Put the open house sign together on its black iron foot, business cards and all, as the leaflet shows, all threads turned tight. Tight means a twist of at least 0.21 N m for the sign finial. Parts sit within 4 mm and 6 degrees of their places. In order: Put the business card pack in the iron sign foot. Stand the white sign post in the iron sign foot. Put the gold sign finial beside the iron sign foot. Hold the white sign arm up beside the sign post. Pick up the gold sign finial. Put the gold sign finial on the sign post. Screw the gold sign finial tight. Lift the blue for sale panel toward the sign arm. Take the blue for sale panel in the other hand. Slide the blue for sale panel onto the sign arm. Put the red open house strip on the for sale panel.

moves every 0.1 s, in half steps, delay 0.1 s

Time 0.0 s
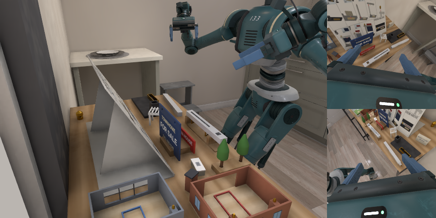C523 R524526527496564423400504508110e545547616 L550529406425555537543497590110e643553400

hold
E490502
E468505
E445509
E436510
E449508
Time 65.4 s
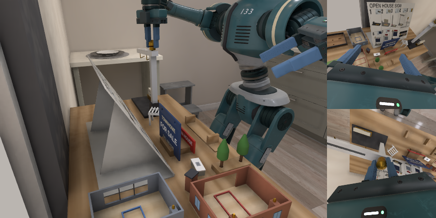C523 R488527465500600498577498437026e492488539 L551523363419555520522497598110e642546378

R500506500501542498500
R500506500501586498500
R500506500501602498500
R500506500501604498500e505482502
R498506499503604497500
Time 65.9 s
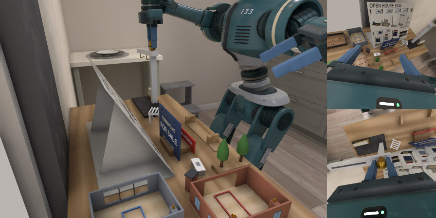C523 R488527465500600498526498404026e492487539 L551523363419555520522497598110e642547378

R498506499503604497500
R499506502503604499500
R499506502503604499500
R499506502503604499500
R499506502503604499500e507482503
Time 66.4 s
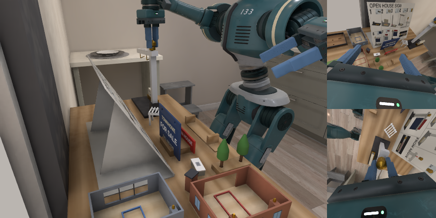C523 R488527465501600498434499425026e494483540 L551523363419555520522497598110e642547378

R499506502502604496500
R499506502502604496500
R499506502503604497500
R502506501503604497500e510478498
R502506501503602499500
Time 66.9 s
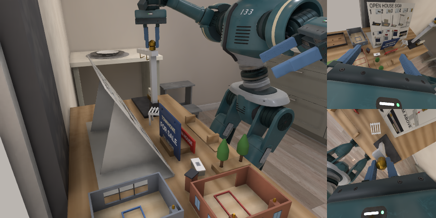C523 R488527465501600498401501514026e495478540 L551523363419555520522497598110e642547378

R500506500503602499500
R499506502503604497500
R499506502503606499500
R500506500503604499500e514474498
R500506500503604499500
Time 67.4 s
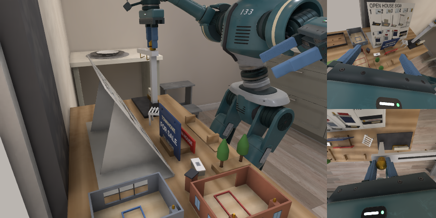C523 R488527465501600497457503590026e498472540 L551523363419555520522497598110e642547378

R500506500503604497500
R499506502503604497500
R499506502503604497500
R501506503505604498500
R502506501505604498500e521470488
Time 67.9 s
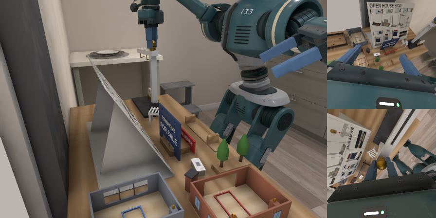C523 R488527465501600497552502585026e502466540 L551523363419555520522497598110e642547378

R500506500503604499500
R499506502503604499500
R499504502503598497500
R500504500501562498500
hold
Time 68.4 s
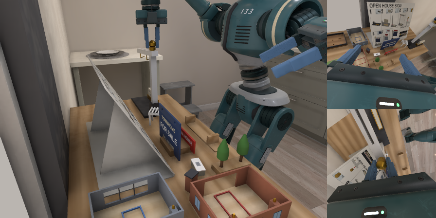C523 R488527465501600498599500510026e508459537 L551523363419555520522497598110e642546378

hold
hold
R500506500500454500512
R500506500500408500500
R499502502499392502500
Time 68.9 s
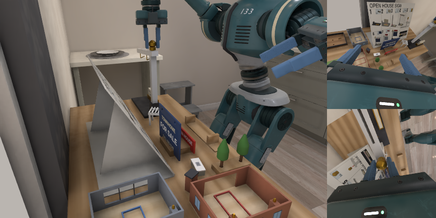C523 R488528465501600498595500530035e507459537 L551523363419555520522497598110e642546378

R500498500499392502500
R500500500497392501500e484522506
R500500500497392501500
R500500500499392502500
R500502500499390502500
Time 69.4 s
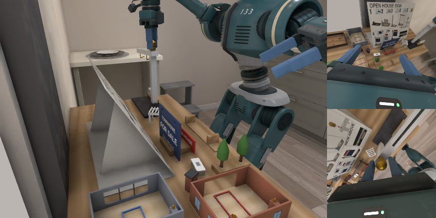C523 R488528465501600498522502597038e502466539 L550523363419555520522497598110e642546378

R500500500497390501500
R500500500497392501500
R500500500497394501500
R501500498499392502500e491518500
R500500500499392502500
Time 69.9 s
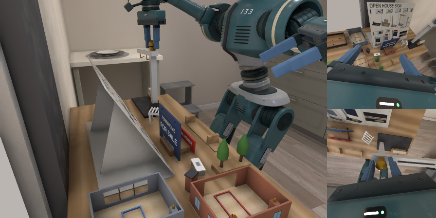C523 R488528465501600498427502568038e497474540 L550523363419555520522497598110e642546378

R500500500497392501500
R500502500497392501500
R500502500497392501500e494516499
R500500500499392502500
R500498500499390502500
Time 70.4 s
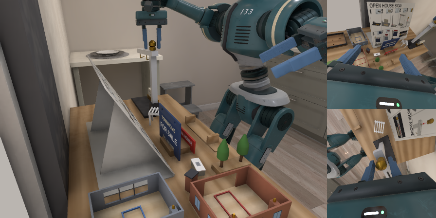C523 R488528465501600498404500471038e495479540 L550523363419555520522497598110e642547378

R500500500499392502500
R500500500497392501500
R500502500497392501500e495514498
R500500500499390502500
R500500500499392502500
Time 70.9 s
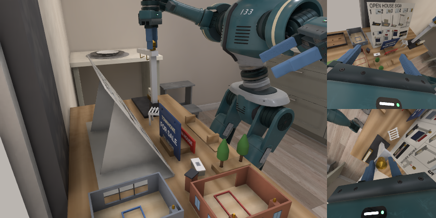C523 R488528465501600498477498403038e493484540 L550523363419555520522497598110e642547378

R500500500499392502500
R500502500499392502500
R500500500499392502500e497510497
R501500498500392500500
R500500500500406500462
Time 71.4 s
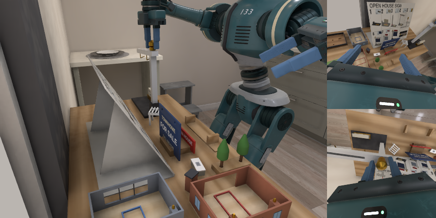C523 R488528465500600498573498431038e492489539 L550523363419555520522497598110e642547378

R500500500500482500500
R500500500500562500500
R500500500500596500500e505482504
R500500500501602498500
R500500500503602499500
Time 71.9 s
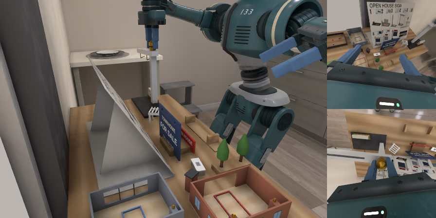C523 R488528465501600498555498416026e492488539 L551523363419555520522497598110e642547378

R499500502503604499500
R499500502503602499500
R499500502503602499500
R500500500503602499500e506480501
R500500500503602499500
